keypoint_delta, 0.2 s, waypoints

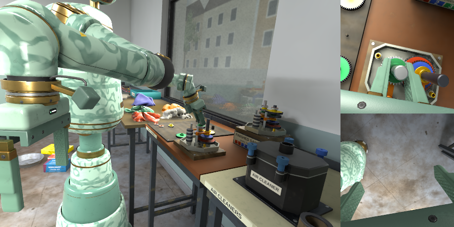R -194 172 270, 0 100 0, 4 0 -100, 110. L 161 220 862, 45 87 21, 41 0 -91, 21. Base. Camera 338, 1 21 98, 100 -6 0

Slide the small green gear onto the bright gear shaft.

R501500500 L501501500503501491495501509 B500500499
